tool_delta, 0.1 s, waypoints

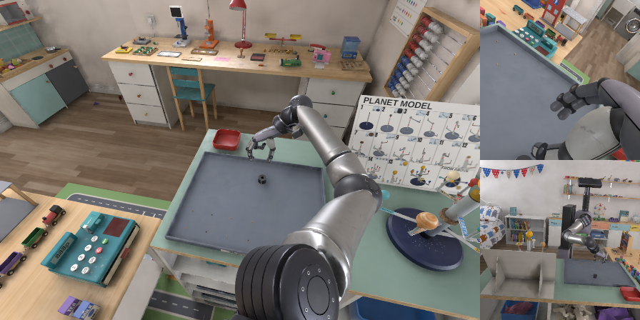R 63 499 489, -7 94 -32, -98 -1 19, 39, tips 12 14 104, 20 65 105, 5 65 105, -8 34 56. Base. Head -62 46. Camera 1430, -1 72 70, 100 1 0

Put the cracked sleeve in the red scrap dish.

R470467552502505496501t500500500i499501500m500500500r499500499 B500500500 E504500
